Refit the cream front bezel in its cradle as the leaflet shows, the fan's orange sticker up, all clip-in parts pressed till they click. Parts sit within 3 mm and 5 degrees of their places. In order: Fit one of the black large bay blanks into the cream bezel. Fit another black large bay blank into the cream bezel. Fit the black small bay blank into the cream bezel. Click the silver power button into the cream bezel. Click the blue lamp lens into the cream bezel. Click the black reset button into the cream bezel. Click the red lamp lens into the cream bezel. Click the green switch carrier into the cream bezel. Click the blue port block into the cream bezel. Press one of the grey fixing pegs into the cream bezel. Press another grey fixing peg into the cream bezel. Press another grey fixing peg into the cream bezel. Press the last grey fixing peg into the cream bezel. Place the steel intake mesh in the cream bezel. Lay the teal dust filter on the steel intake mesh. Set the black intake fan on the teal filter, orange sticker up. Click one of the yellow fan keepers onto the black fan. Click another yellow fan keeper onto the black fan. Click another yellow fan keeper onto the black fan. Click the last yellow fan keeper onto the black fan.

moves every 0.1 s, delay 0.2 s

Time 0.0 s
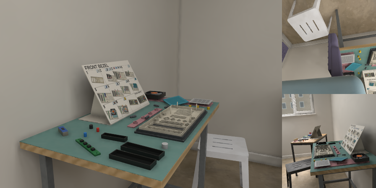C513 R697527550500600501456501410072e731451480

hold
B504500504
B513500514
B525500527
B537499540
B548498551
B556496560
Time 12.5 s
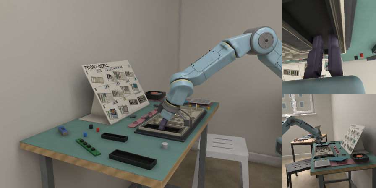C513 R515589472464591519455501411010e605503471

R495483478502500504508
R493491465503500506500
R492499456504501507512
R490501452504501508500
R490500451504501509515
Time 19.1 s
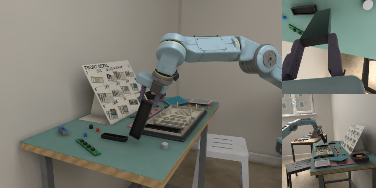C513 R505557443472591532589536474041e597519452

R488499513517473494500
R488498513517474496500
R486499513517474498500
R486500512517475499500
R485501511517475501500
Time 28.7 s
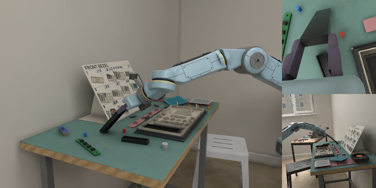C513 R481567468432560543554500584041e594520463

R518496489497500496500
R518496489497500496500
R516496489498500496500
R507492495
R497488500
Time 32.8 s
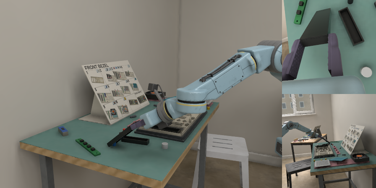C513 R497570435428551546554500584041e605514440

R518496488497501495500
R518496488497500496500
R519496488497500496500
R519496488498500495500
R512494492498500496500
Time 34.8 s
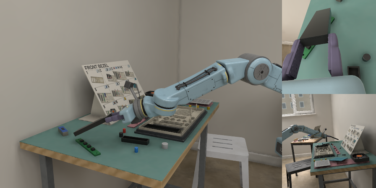C513 R467570451406529519520500598041e591530454

R481508509500495505500
R482509509500495505500
R485511509500496504500
R491516506500498503500
R495518502e497537507
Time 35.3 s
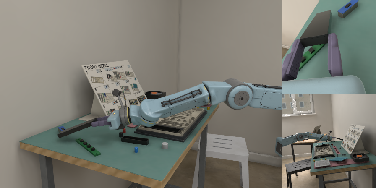C513 R453576459402516507507499600041e583554463

R498511500e499523504
hold
hold
hold
hold
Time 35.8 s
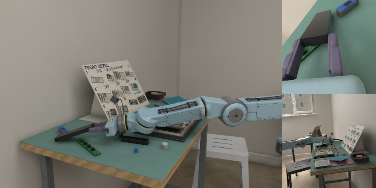C513 R450582460401513505505499600041e582569466

R500501504
R500501508501501498500
R501501508501503498500
R504502504500505499500
R507502501500507499500
R509500500500509499500
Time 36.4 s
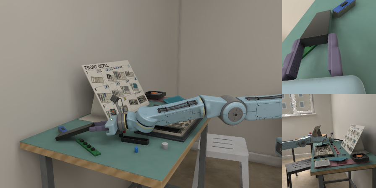C513 R450582463401513507507499600041e582568467

R510499499500511499500
R510500498500511499500
R509500498500511499500
R508500499500511500500
R507500498500511500500
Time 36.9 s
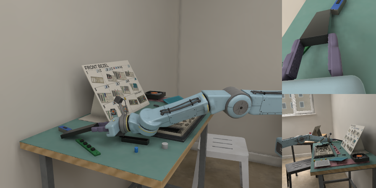C513 R454582462404514523523499597041e583559460

R507500498500510500500
R505500499500508500500
R504500499500507500500
hold
hold
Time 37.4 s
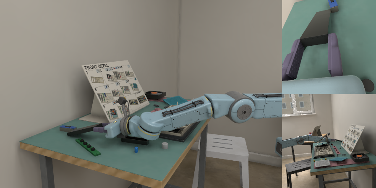C513 R458582462410513541541499591041e583563456

hold
R500498497500496499500
R502498499500492499500
R500498505499489499500
R494500511499487499500
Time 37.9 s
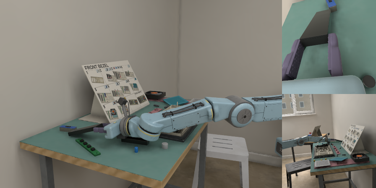C513 R458582461410513542542499591041e584564455

R489500514500486499500
R487500513500486499500
R486501513499488499500
R486502512499491500500
R489503511500494500500
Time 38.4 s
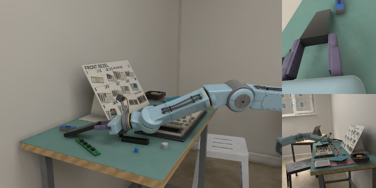C513 R455581466403516520520498598041e583553461

R492503509500496499500e497527515
R495501508500497499500e497524514
R497501509e499515512
R499501510500501500500e499505507
R500500509500503500500
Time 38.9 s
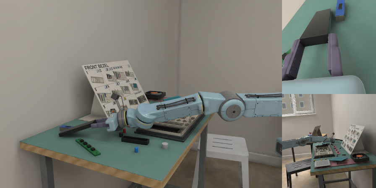C513 R450582471402515508508499600041e581567471

R501500508500505500500
R502500508500508499500
R504500508500511499500
R505500507500512500500
R505501506501511500500
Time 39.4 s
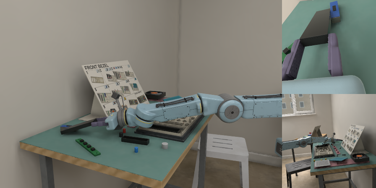C513 R450582476402515515515499599041e581567472

R506500507501511500500
R507500508500511500500
R508500507500511500500
R508500506500510499500
R507500504500508500500
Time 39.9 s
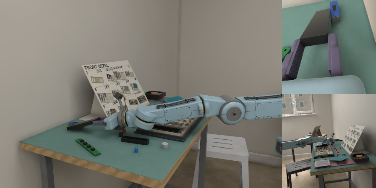C513 R453582480408515535536499593041e581569469

R505500503500506500500
hold
R501500501
hold
R500500500
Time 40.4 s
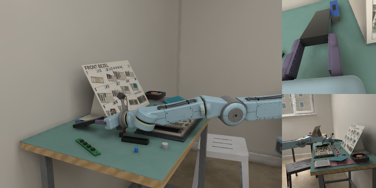C513 R456581482413515547547499588041e582569467

R500497500
R499489501500499501500
R499484504501498501500
R497489513500496501500
R495495521500494500500
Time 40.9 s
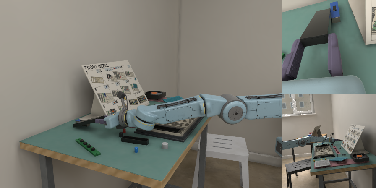C513 R456580483413515546547499588041e582566467

R494499526500494500500
R494499524500494500500
R494503521500495500500
R495506516500496500500
R497508508499498499500
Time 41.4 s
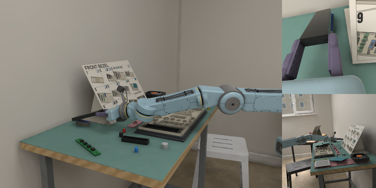C513 R453577494408514537537498593041e581561476

R499509501
R502506493500501499500
R507503493500502499500e502473482
R511499493500503499500e504465478
R514498493499504498500e505465478
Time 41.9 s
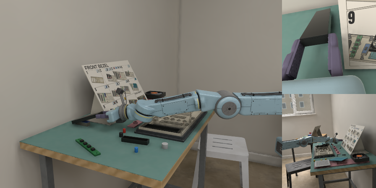C513 R452580496408516535535499593041e581565477

R516497490498504497500e508466478
R518496488498503496500
R520496487499503496500
R521496487498503495500
R521495488498502495500
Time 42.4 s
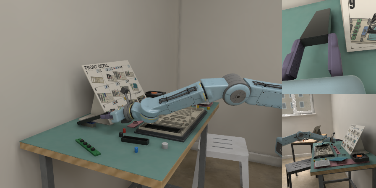C513 R460579491410520540540499592041e584546465

R520495488498502495500
R520495488498501495500
R521495489498501495500
R522495490498501495500
R521495488497500496500
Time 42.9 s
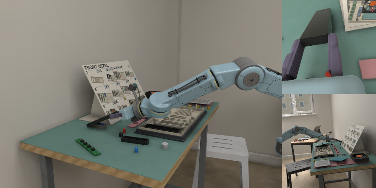C513 R471576484414529542543499590041e590530457

R521495489497500496500
R518493491498500496500
R507488497499500497500
R497484499
R493481490499497498500
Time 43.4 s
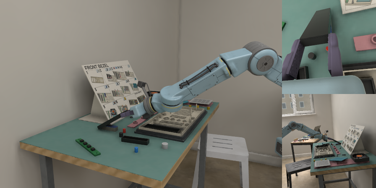C513 R482573479417538541544499590041e598517453

R492481477499493497500
R488486461498488496500
R484494449498485495500
R484496445498484494500
R485494446499484494500
